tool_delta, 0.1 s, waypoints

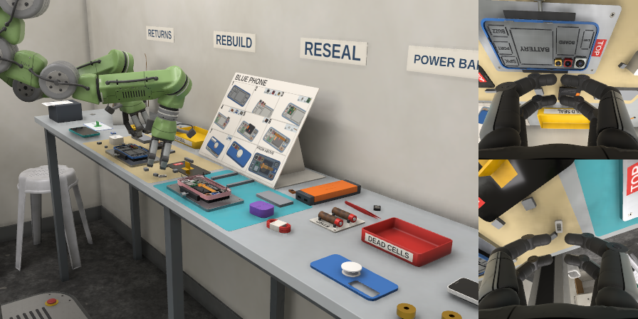R -244 453 1460, -25 97 -4, 15 0 -99, 18, tips 18 -17 131, 18 17 131, -18 17 131, -18 -17 131. L -329 423 1717, 20 97 14, -58 0 81, 4, tips 18 10 130, 18 -10 130, -18 -10 131, -18 10 130. Base. Camera 485, 0 28 96, 100 0 0

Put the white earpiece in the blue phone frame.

R506502524499500496495t500504500i500497500m500497500r500503500 L469562509500500500501t500500501i500500500m500500500r500500500 B500500500
